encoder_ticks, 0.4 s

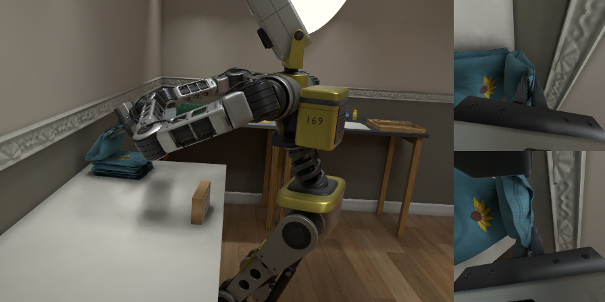R joints 91 14 -107 69 51 -30 -33, 675 20 943, 73 39 -56, 49 26 83, 8. L joints 62 22 -63 89 12 -81 -24, 639 121 944, 81 16 -56, 55 10 83, 9. Torso joints 377. Base. Camera -293 1095 1255, 42 -87 -27, -89 -45 6
3088,2207,833,2835,2633,1704,1672,8,2749,2297,1330,3059,2179,1131,1779,9,377,0,0,2048

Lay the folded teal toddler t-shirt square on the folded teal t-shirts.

3026,2259,874,2919,2434,1687,1796,4,2706,2308,1301,3108,2096,1134,1836,5,377,0,0,2048
